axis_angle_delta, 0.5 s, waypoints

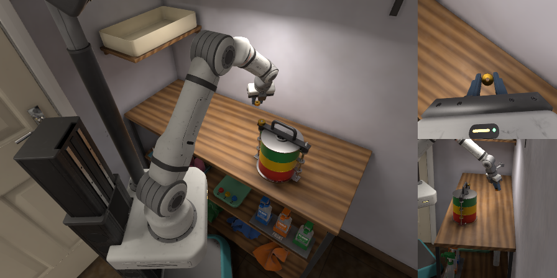R 413 547 142, -4 41 -91, 100 7 -1, 27. Base. Camera 236 -379 810, -5 72 -70, 100 0 -7

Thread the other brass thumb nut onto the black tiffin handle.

position: 6.2 -11.1 4.2; rotation: 0.02 -0.01 1.00 24.4; gripper: 1.3
base: 0.0 0.0 0.0
